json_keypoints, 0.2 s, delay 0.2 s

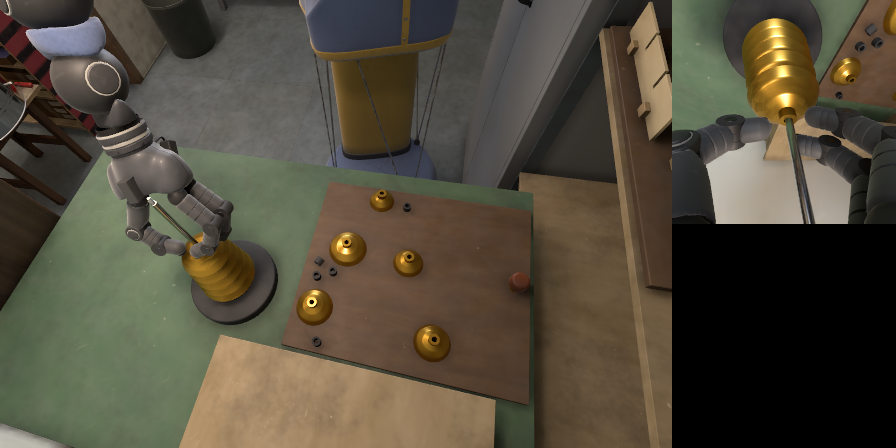R 793 -369 1122, 44 12 -89, 4 99 16, 25, tips 0 -24 159, 15 29 161, -15 18 159. Base. Camera 1039 -103 1624, -47 -7 -88, 5 99 -10
{"arm": {"points": [739.9, -383.9, 1228.2, 792.1, -391.6, 1118.2, 794.1, -347.2, 1125.2], "thumb": [0.0, -24.0, 159.2], "index": [15.2, 28.9, 160.7], "middle": [-15.2, 18.1, 158.9]}, "base": [0.0, 0.0, 0.000]}

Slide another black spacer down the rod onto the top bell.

{"arm": {"points": [739.8, -383.6, 1228.5, 792.0, -391.6, 1118.3, 794.0, -346.7, 1125.5], "thumb": [0.0, -25.1, 159.2], "index": [15.2, 24.0, 160.3], "middle": [-15.2, 22.1, 159.4]}, "base": [0.1, 0.1, 0.000]}
